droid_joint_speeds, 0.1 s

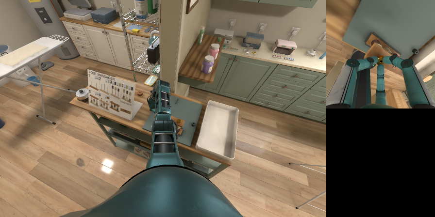R joints -8 46 49 26 -88 106, 608 90 169, -3 -22 -98, -12 -97 22, 14, tips 0 -16 151, 13 8 151, -12 7 150. Torso joints 841. Base. Camera 103 10 888, 61 7 -79, 12 -99 0

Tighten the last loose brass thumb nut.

[-0.04, -0.14, 0.27, -0.69, 0.67, 2.21, 1.00, 0.000, 0.000, 0.000, 0.000, 0.000, 0.000, 0.000, 0.000, 0.000, 0.000, 0.000, 0.000, 0.00]
